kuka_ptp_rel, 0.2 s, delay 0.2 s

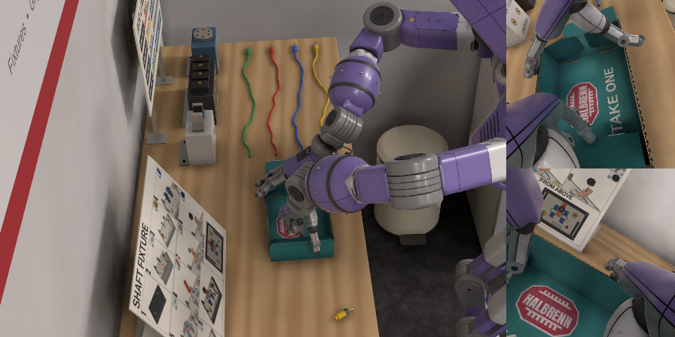R joints 112 15 -109 94 47 -57 89, 536 74 42, 0 11 -99, 98 20 2, 96, tips 18 -38 105, 27 143 97, 8 146 109, -17 145 97. L joints -42 138 38 95 117 -40 -21, 500 223 56, -20 27 -94, -56 76 34, 43, tips 15 -5 123, 22 -86 125, 5 -40 64, -10 -38 59. Torso joints 456. Base. Camera 334 1500 1498, 16 -71 -68, -99 -16 -6

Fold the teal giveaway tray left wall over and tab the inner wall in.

R: PTP_REL {A1 -0.19, A2 -0.17, A3 0.03, A4 -0.49, A5 0.16, A6 0.20, A7 -0.31}
R: SET_middle({middle_x -0.9, middle_y -0.4, middle_z 1.0})
L: PTP_REL {A1 -0.40, A2 0.09, A3 0.19, A4 -0.50, A5 0.25, A6 -0.11, A7 -0.39}
L: GRIP(40.9)
L: SET_index({index_x 1.2, index_y 1.4, index_z 0.0})
